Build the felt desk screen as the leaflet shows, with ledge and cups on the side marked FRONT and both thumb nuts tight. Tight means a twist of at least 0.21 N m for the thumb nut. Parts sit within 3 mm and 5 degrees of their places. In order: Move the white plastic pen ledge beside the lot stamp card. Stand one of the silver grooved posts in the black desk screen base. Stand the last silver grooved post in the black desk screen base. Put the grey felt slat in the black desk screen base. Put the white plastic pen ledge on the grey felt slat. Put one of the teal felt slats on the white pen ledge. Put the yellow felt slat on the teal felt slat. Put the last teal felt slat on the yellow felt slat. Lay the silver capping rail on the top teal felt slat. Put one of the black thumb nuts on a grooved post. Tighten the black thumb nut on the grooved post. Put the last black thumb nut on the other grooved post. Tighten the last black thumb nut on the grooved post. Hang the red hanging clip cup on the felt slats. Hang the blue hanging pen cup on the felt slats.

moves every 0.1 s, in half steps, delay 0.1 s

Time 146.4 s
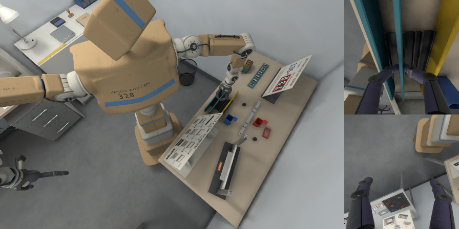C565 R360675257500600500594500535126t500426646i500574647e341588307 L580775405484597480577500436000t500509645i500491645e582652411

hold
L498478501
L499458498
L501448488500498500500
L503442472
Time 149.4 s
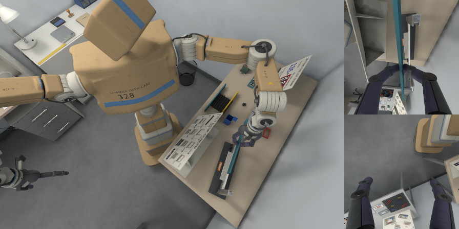C565 R360675257500600500594500535126t500426646i500574647e340588307 L572695291488597478590502456000t500508644i500492645e575619357

L509506435497496499500
L507504460
L502502480
L501502493
hold
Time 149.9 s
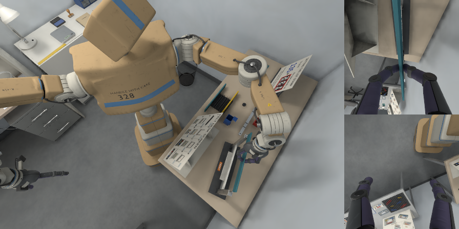C565 R360675257500600500594500535126t500426646i500574647e340588307 L574696277488597477591501458000t500508644i500492645e567620346

hold
hold
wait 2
L499498507
L500498509
L501498508
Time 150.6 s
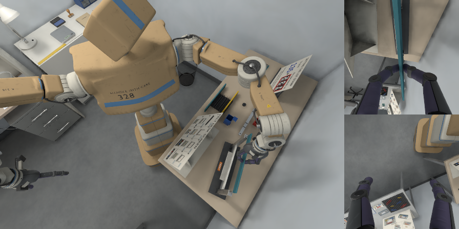C565 R360675257500600500594500535126t500426646i500574647e340588307 L574697277489597477591501458000t500508644i500492645e567621346

L501498506
hold
hold
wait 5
L498508505501500502500
L500516504502500504500
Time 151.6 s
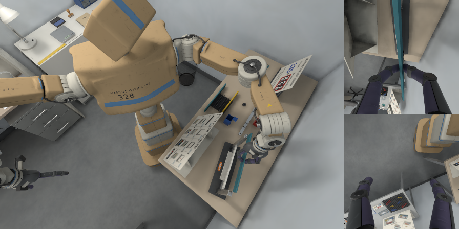C565 R360675257500600500594500535126t500426646i500574647e340588307 L575697278488597477591501458000t500508644i500492645e567621346

L500520504502500504500
L499518503502500504500
L499516503502502504500
L499512503
L498510505
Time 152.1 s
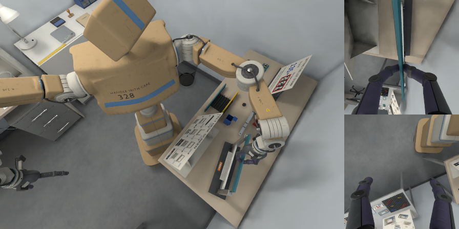C565 R360675257500600500594500535126t500426646i500574647e340588307 L575702277485597479590505457000t500508644i500492645e565624344

L498510505
L500518504
L500528504
L498546505
L498560505
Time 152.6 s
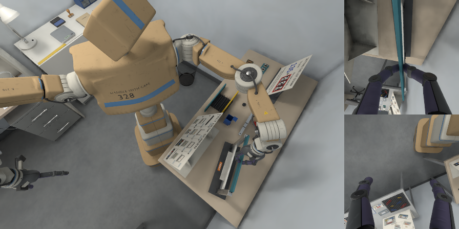C565 R360675257500600500594500535126t500426646i500574647e340588307 L574708277485597479590505457000t500508644i500492645e565629343

L500566504
L500566504500500500500
L500566504
L500566504
L498564505
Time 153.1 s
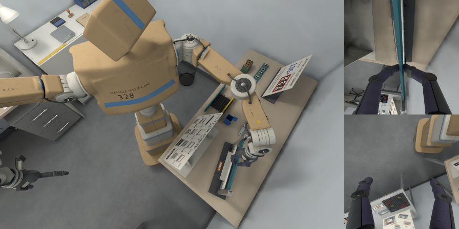C565 R360675257500600500594500535126t500426646i500574647e340588307 L575727278484597480590505457000t500508644i500492645e562641340

L498564505
L500548504
L500532504
L500518504
L498512505
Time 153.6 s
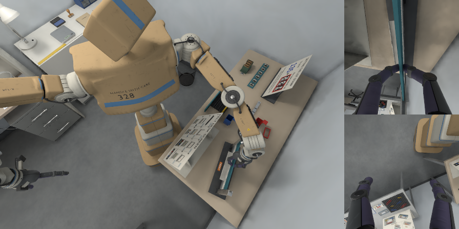C565 R360675257500600500594500535126t500426646i500574647e340588307 L575740278484597479590505457000t500508644i500492645e556651337

L498510505
L498506505
L498502505
hold
hold
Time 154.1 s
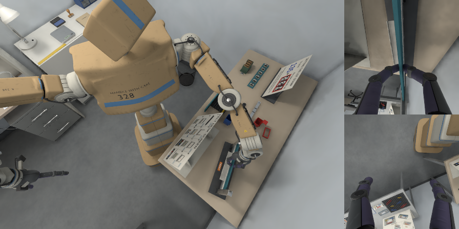C565 R360675257500600500594500535126t500426646i500574647e340588307 L574743277485597479590505457000t500508644i500492645e554653337

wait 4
Lt500488494i500519490
Lt500499500i500501500
Lt500502500i500498500
Lt500504500i500497500
Lt500509500i500492500
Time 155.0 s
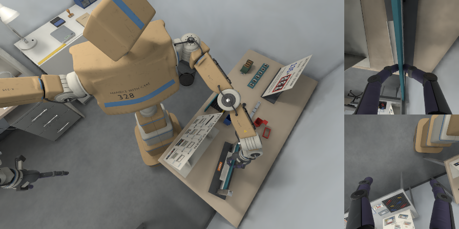C565 R360675257500600500594500535126t500426646i500574647e340588307 L575743277485597479590505457006t500511645i500488646e554653337

Lt500511500i500491500
Lt500508501i500492501
Lt500503501i500496501
hold
hold
hold
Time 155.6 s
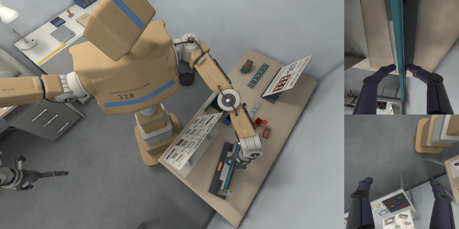C565 R360675257500600500594500535126t500426646i500574647e340588307 L575743278485597479590505457024t500520646i500480647e554653337

hold
hold
L498494505
hold
L497494508
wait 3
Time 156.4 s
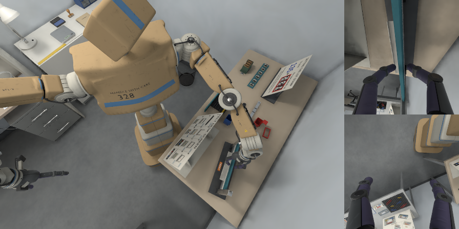C565 R360675257500600500594500535126t500426646i500574647e340588307 L574743278485597479590505457024t500520646i500480647e555652337

L498476505t500498500i500504499
L498454505t500494498i500511496
L499438507t500497499i500505498
L498436516501500502500t500501501i500498501
L497438543501502502500
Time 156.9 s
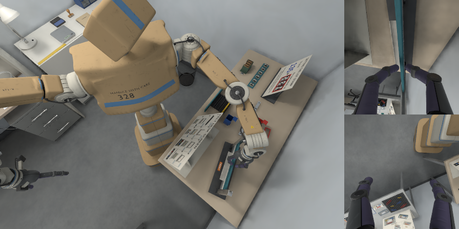C565 R360675257500600500594500535126t500426646i500574647e340588307 L575733278485597479590504457013t500516645i500486644e560646339

L496442570500504500500t500503501
L495444589499506498500
L494446601499508498500
L493448604499508498500e552468599
L494452601500508500500
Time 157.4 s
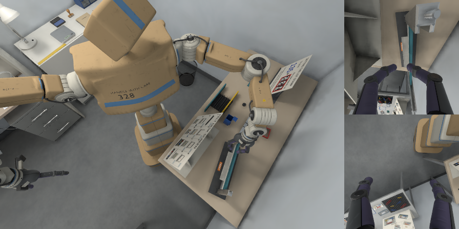C565 R360675257500600500594500535126t500426646i500574647e340588307 L573717300487597478588501453022t500520646i500481647e582633368

L498464606501508502500
L505478607501508502500
L515502605503510501500
L524526601503510501500
L529542596501512502500
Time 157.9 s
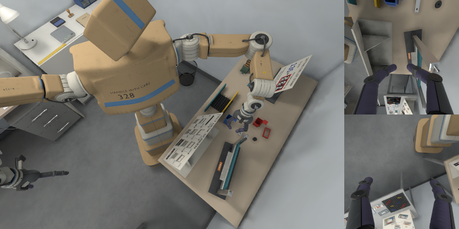C565 R360675257500600500594500535126t500426646i500574647e340588307 L576715327486597479584500446022t500520646i500481647e587633394

L533550595501512502500
L534552592501510502500
L535550590500510500500
L533552590500510500500
L531552591500510500500
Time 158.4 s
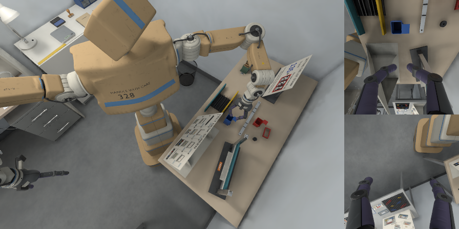C565 R360675257500600500594500535126t500426646i500574647e340588307 L585729351483596480578501437022t500520646i500481647e584637412

L527554591
L523556593499504498500
L517556589
L513558590499498498500
L511560591499496498500
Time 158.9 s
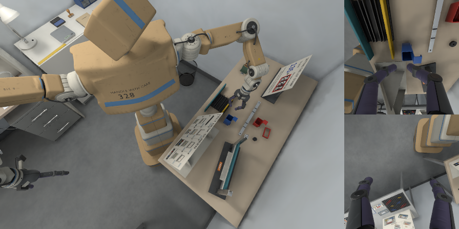C565 R360675257500600500594500535126t500426646i500574647e341588307 L591745375482596481576501435022t500520646i500481647e581637421

L511558589
L509548575498498496500
L506536559
L502524540501496497500
L501512522
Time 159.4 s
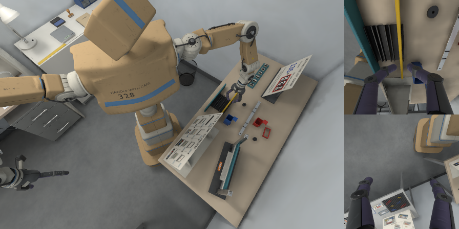C565 R360675257500600500594500535126t500426646i500574647e341588307 L594757393483597480577500436022t500520646i500481647e581639421

L500504511
hold
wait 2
L497498499
L498498496
L498498496
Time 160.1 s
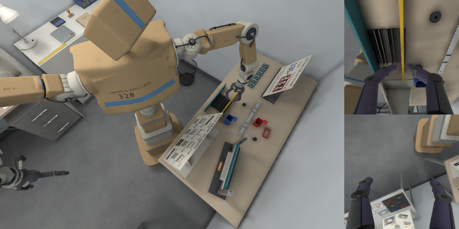C565 R360675257500600500594500535126t500426646i500574647e341588307 L594758394484597480578500437022t500520646i500481647e582639421

hold
hold
hold
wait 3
L500518500498502501500
L500540500
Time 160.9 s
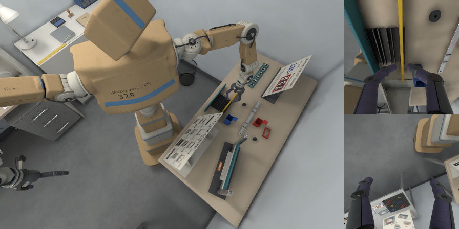C565 R360675257500600500594500535126t500426646i500574647e341588307 L594760393484597480577500437022t500520646i500481647e582640419

L499548498
L500544500499500498500e502538469
L498540501
L495536504
L496528502
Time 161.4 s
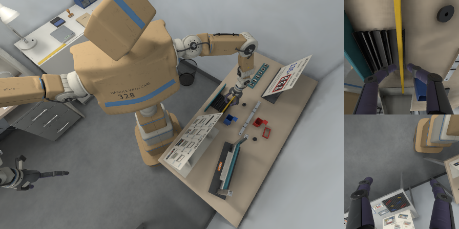C565 R360675257500600500594500535126t500426646i500574647e341588307 L594772393483596479577500436022t500520646i500481647e583651409

L498518501
L498508501
hold
hold
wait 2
L501496502
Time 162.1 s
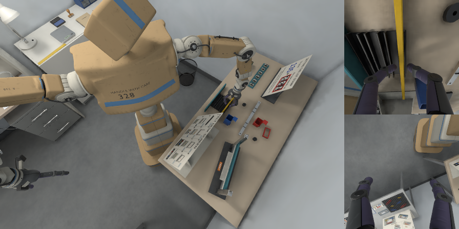C565 R360675257500600500594500535126t500426646i500574647e341588307 L594775393484596479577499436022t500520646i500481647e583654408

hold
L501498502
hold
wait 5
Lt500495500i500505500
hold
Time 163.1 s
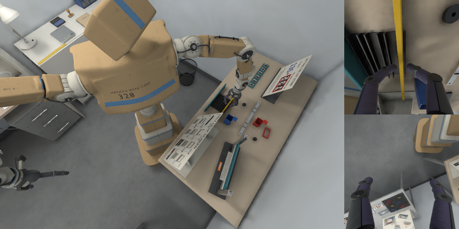C565 R360675257500600500594500535126t500426646i500574647e341588307 L594775393484597479577499436022t500520646i500481647e583654408

Lt500495500i500505500
Lt500495500i500505500
Lt500495500i500505500
Lt500495500i500505500
Lt500497500i500503500
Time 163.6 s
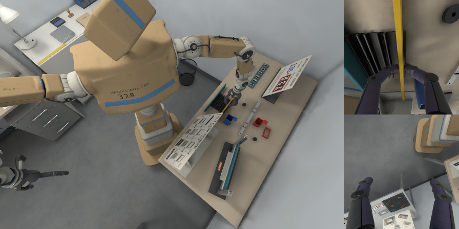C565 R360675257500600500594500535126t500426646i500574647e341588307 L594775393484597479577499436008t500512646i500488647e583654408

Lt500491496i500515493
Lt500481490i500529483
Lt500474484i500538474
hold
Li500536476
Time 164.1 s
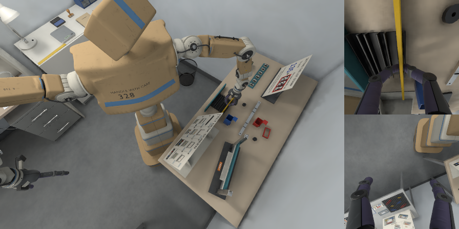C565 R360675257500600500594500535126t500426646i500574647e341588307 L594775393484597479577499436001t500509645i500491646e583654408

hold
hold
L498478501e500478520
L498456501
L497440497
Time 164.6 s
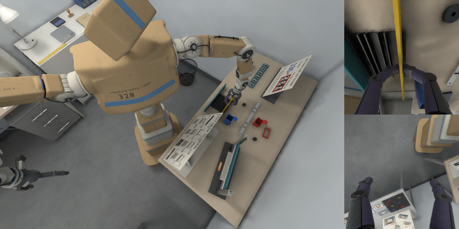C565 R360675257500600500594500535126t500426646i500574647e341588307 L594772393484597479577499436000t500508645i500492646e583650411

L494430485
L490414476499498503500
L486402469499496503500
L483396462
L482396453501496502500
